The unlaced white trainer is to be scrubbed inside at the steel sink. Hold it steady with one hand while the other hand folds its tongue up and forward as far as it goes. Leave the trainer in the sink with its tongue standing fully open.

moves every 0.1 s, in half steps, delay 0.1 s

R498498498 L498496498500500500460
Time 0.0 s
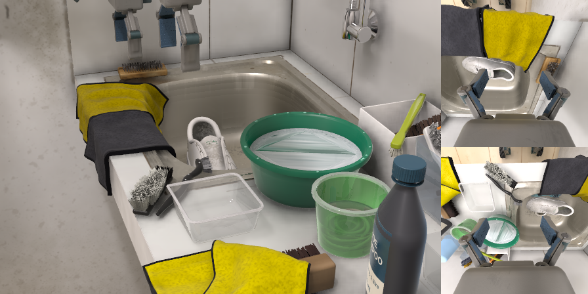C528 R484588479499600500464500593096e486509404 L454613560500600500464500593096e377579555

R498508508 L508498502500500500460
R497522524500502500500 L524500507500502500460
R501540542498504500500 L540506511500504500460
R501554556496504500500 L552514515500506500465
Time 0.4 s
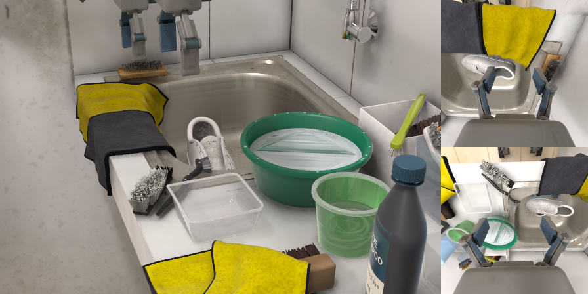C528 R484592483499600499465500594096e486511407 L458614561500600500465500594063e380578555

R501560562496504500500 L556524517500506498500
R501560562498504500500 L554530517500506498500
R501558562498504500500 L548534515502506498500
R503558562498504500500 L546536511502506498500
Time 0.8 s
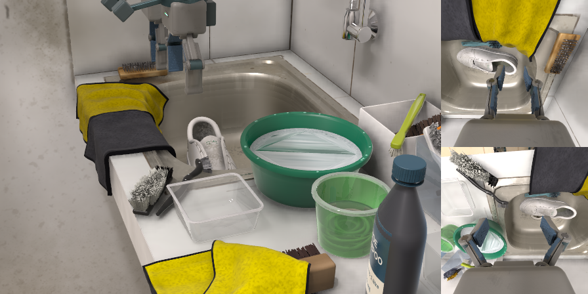C528 R484606497498600496468503595096e483520423 L470620565499600499469500595038e390574554

R505554558498504498500 L542538511502506498500
R505546552 L536534509500506498500
R503536542500502498500 L526528507
R503526530 L520520502502502498500
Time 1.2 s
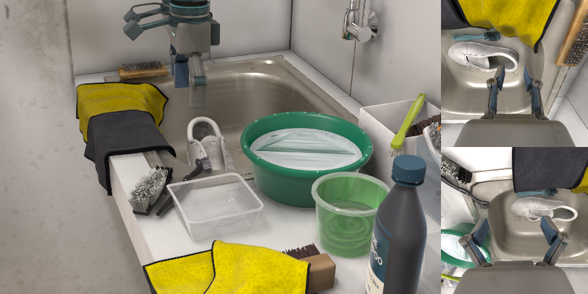C528 R486618510497600493471505595096e475529439 L479629568499600499473501596038e400570552

R502514516 L510510500502502498500
L504502498
L500496498
R498496496500502500500
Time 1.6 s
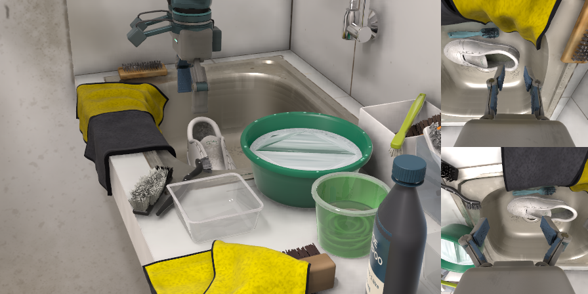C528 R486621513497600493471506596096e470533446 L481632569500600500474500597038e403568551

hold
hold
hold
L498496496
R498494496 L496492494
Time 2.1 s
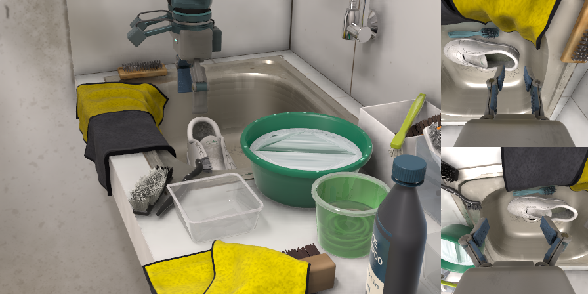C528 R486621513497600493472506596096e470533446 L481632569500600500474500597038e403568551

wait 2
R498496496
hold
R498496496
L498496496
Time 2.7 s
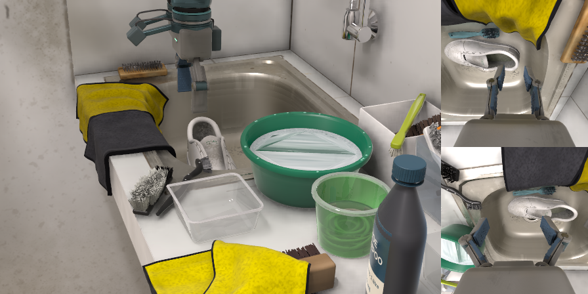C528 R486621513497600493472506596096e471533445 L481631569500600500474500597038e403569551

R496496492 L498496494 B501500502
R494498488 L498496490500502500500 B503499504
R496498488500502500500 L498496488 B504499506
R496498486500504500500 L500496486500504500500 B505499507
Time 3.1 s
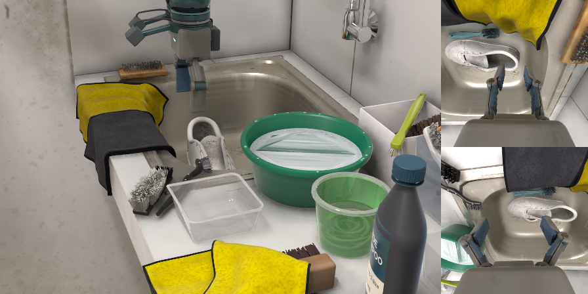C528 R486621513497600493471506596096e472532445 L481631569500600500474500597038e403569551

R492496482500504500500 L500496482 B506498509
R490496478500504500500 L500496480500504500500 B507498511
R491498476500504500500 L499496476500506500500 B508498512
R491498474502506500500 L499496474500506500500 B510498513
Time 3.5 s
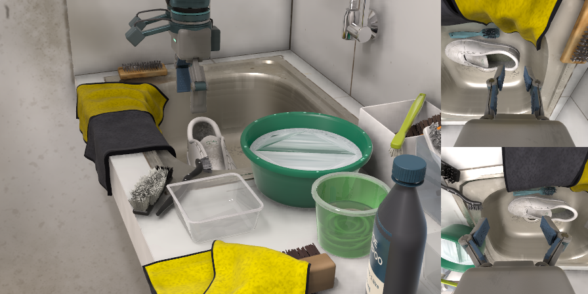C528 R486621512498600493472506596096e477532444 L481631569500600500474500597038e403570551

R489496472500506500500 L501498474500506500500 B511497515
R489496470500506500500 L503496472500506500500 B511497516
R489498468500506500500 L501496470500506500500 B512497517
R487498466500508502500 L499496468500506500500 B513497519
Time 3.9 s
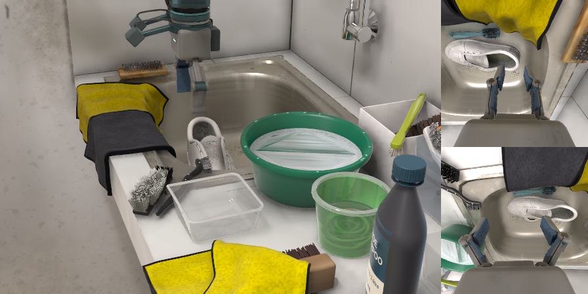C528 R486621512498600494472506596096e486531444 L481631568500600500474500597038e403571551

R485498466500508502500 L499496466500508500500 B513497520
R485498462500508500500 L501498464500508500500 B514497521
R485498460500508500500 L501496462500508500500 B515497521
R485498462500508502500 L501496462500510500500 B515496522
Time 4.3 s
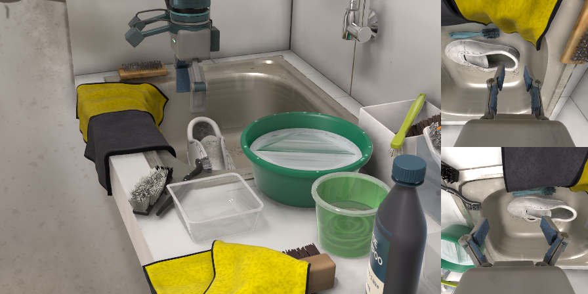C528 R486621513498600494472505596096e496530445 L480631569500600500473500596038e402573551

R485498460498510500500 L501496462500510500500 B515496523
R483498458498510500500 L501498460500508500500 B516496523
R481498458500508500500 L501496458500508500500 B516496523
R483498458500510500500 L501496460500510500500 B516496524
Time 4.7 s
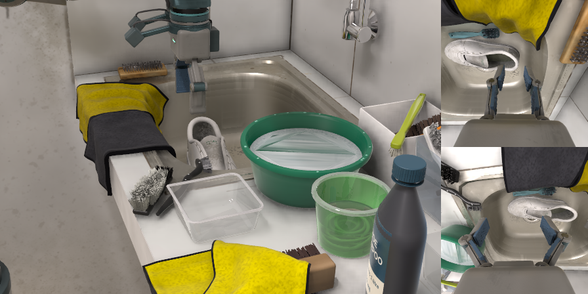C528 R486621512498600493472506596096e506529448 L480631568500600500473500596038e402575551

R483496458500510502500 L501496460500510500500 B517496524
R483498458500508502500 L501498460500510500500 B517496524
R483498458500508500500 L501498460500510500500 B516497524
R483498458498510500500e508496480 L501496460500510500500 B516497524
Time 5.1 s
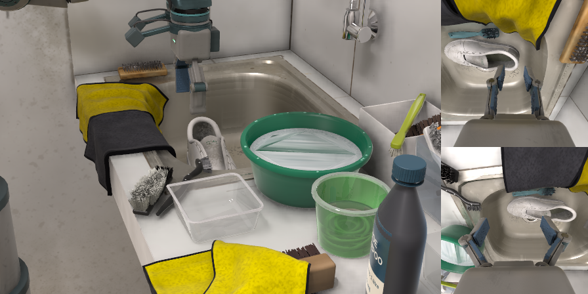C528 R486621513498600494471505596096e517529452 L480631569500600500474500596038e402576551

R483498460498510500500 L499496462500508500500 B516496523
R483498462500508500500 L499498462500508500500 B516496522
R483498462500508500500 L501498462500508500500 B515496522
R487498464500508500500 L501496464500508500500 B514496521
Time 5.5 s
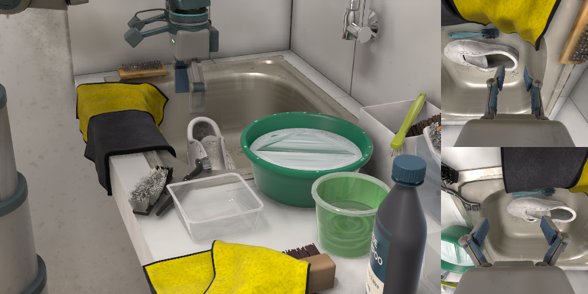C528 R485621513498600494471505596096e527528459 L480631569500600501474500596038e402578551

R485498464500508500500 L501496466500508500500 B514497520
R485498464500508500500 L501496466500508500500 B514497520
R485498470498508500500 L501498470498508500500 B512497518
R487498472498506500500 L499498474498506500500 B511497517
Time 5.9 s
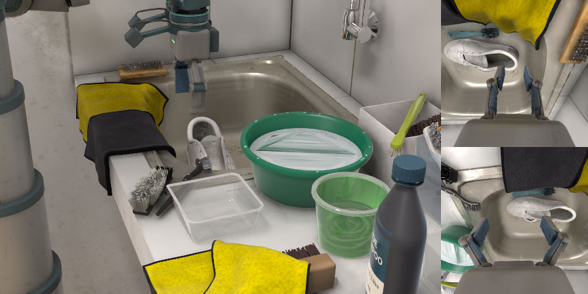C528 R485621513498600494471505596096e534529465 L480631569500600501473499596038e402579551

R489498472500506500500 L499496474500506500500 B511498516
R489498474500506500500 L499496476500506500500 B510498515
R488498478500506500500 L500498478500504500500 B509498513
R490498480500504500500 L498498482500504500500 B508497511
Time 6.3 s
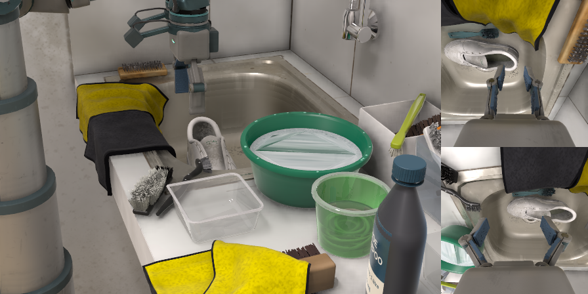C528 R485621513498600494471505596096e540530470 L480631569500600500473500596038e402580551

R490496482500504500500 L498496484500504500500 B507498510
R492496484 L498496486500504500500 B506499508
R494498488500502500500 L498498488 B505499507
R494498492 L498498492500502500500 B503499505
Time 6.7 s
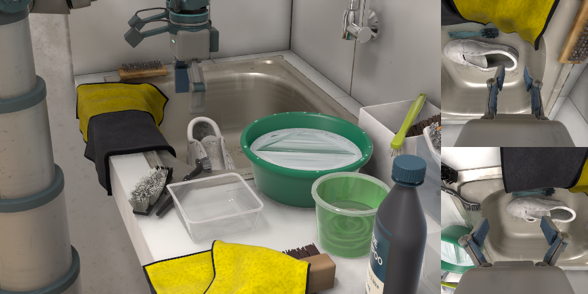C528 R485621513498600494471505596096e543531474 L480631569500600500473500596038e402581551

R496498494 L498496494 B502499503
hold
hold
R506514514 L506502502
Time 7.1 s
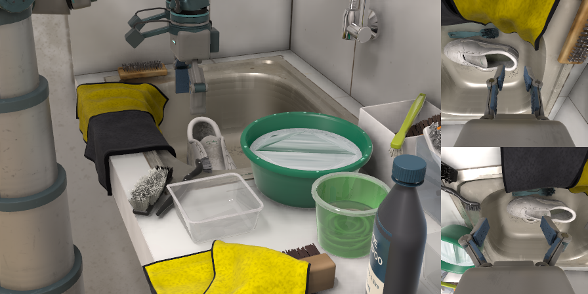C528 R486621513498600494471505595096e544531475 L480631569500600500473500596038e402581551

R515532532498502500500 L516508504500502500500
R521544548496504500500 L522514506
R525552561496506502500 L526520507500504500500
R525554567498506502500 L524526507
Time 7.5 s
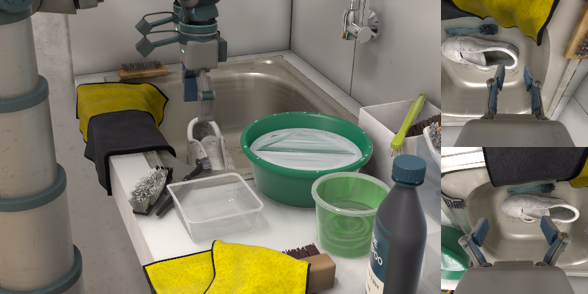C528 R489629521497600491473508596096e542534478 L484634570499600500474500597038e406580551

R523550570498504500500 L518528504500504498500
R519542566498504500500 L512528502
R515534556500504500500 L508524502500502498500
R509524544500502500500 L504518500
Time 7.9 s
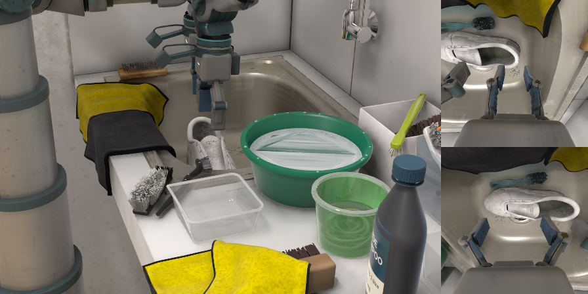C528 R495640535495599488476510597096e534541486 L488641571500600500477500597038e411578550

R505516534500502500500 L502514498
R504506518
R500500504 L498500500502502500500
hold
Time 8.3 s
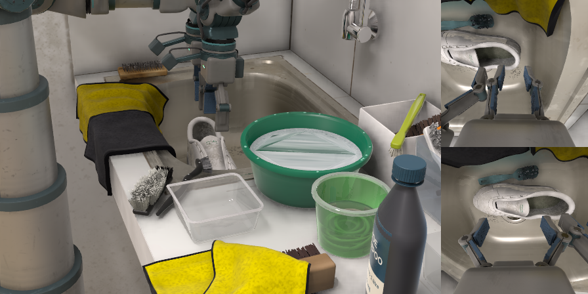C528 R496644542495599488477511597096e529544490 L489644571500600500477500597038e413578550

L498496498500500500500
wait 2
R498496500 L498498500
L498498502
R498498500
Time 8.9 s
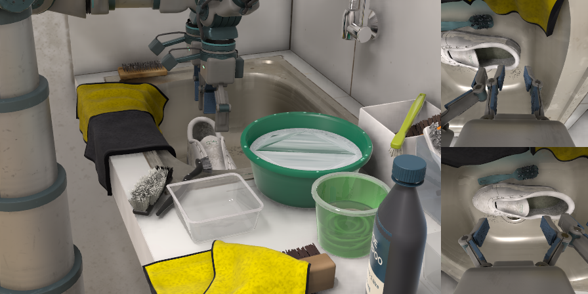C528 R496644542495599488477510597096e529544490 L489644571500600500478500597038e413578550

R498498500
hold
hold
R498514496 L496512500500500502500
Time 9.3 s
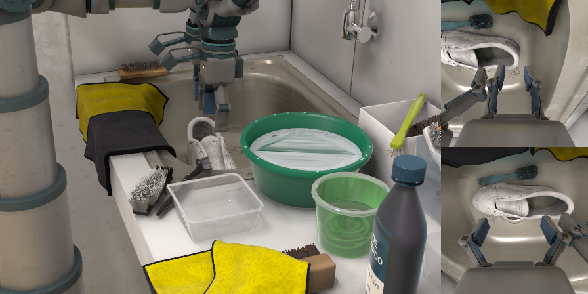C528 R496644542495599488477510597096e529544491 L489644572500600500478500597038e413578550

R496530492 L494528502498500504500
R496540492 L496536502498500506500
R498542496 L498536502500500506500
R500540496 L496534500500502506500
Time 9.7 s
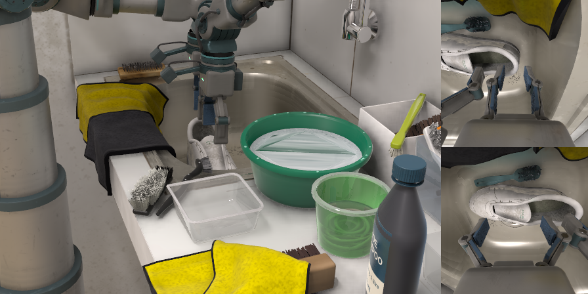C528 R496651541495599488477511597096e526548491 L488651572496600499478500597038e416577549

R500532498502500498500 L496528498500502504500
R498524498 L498520500500500504500
R498518498 L498514500
R498510498 L498508498
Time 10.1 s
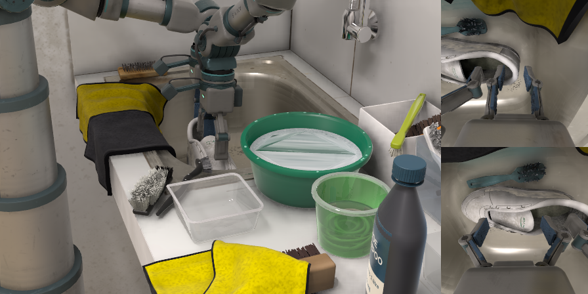C528 R496659540496599488477511597096e522552491 L488657572492600498478500598038e421574548

R498504500 L498504498500500500500
R498500500 L498500498
hold
hold
L498496500500500500478
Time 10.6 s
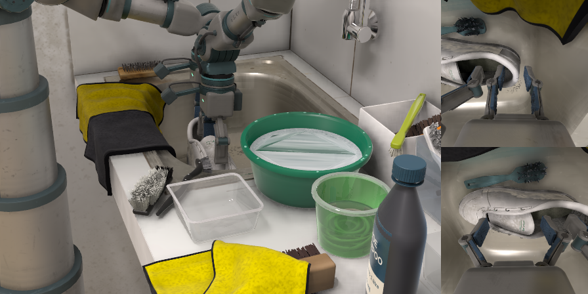C528 R496660540496599488477510597096e521554491 L488659572492600498478500598038e423573548

hold
L498496498
hold
hold
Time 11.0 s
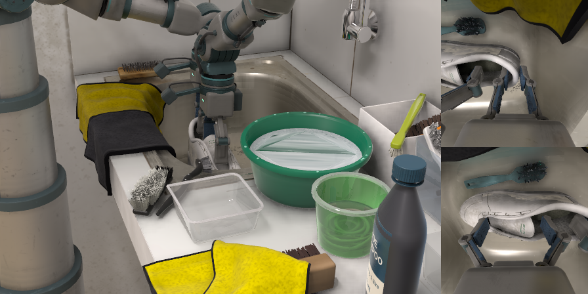C528 R496660540496599488477510597096e521554491 L488659573492600498478500598019e423573548

hold
L496496500498500500495
hold
hold
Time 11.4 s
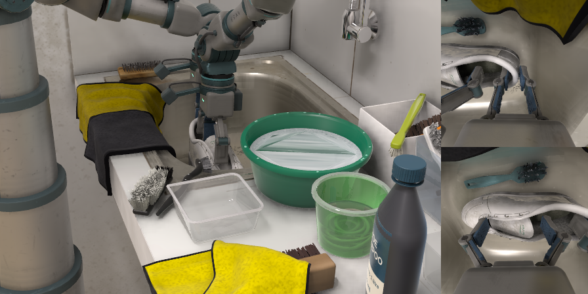C528 R496660540496599488477510597096e521554491 L488659572492600499478499598019e423573548

hold
hold
R508496492500494500500
R518492484500486500500
R516482482
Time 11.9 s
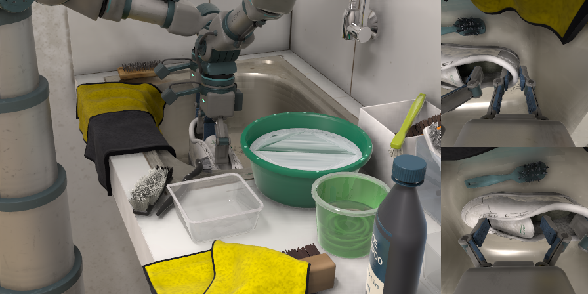C528 R497660540496599488476510596096e521554491 L488659572492600499478499598019e423573548

R508472480498496500492
R504464478
R504456478498500500476
R507454474496500498500
